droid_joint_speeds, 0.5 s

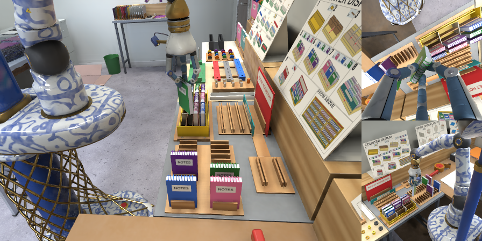R joints 45 19 54 116 -18 52 -13, 452 16 229, 3 2 -100, 85 52 4, 19, tips 0 -16 149, 16 10 148, -15 10 147. Torso joints 575. Base. Camera 498 -624 507, -9 83 -55, 100 6 -6

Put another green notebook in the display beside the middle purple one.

[-0.92, 0.11, -0.31, -0.11, -0.16, -0.06, 1.71, 0.97, 0.000, 0.000, 0.000, 0.000, 0.000, 0.000, 0.000, 0.000, 0.000, 0.000, 0.000, 0.000, 0.000]
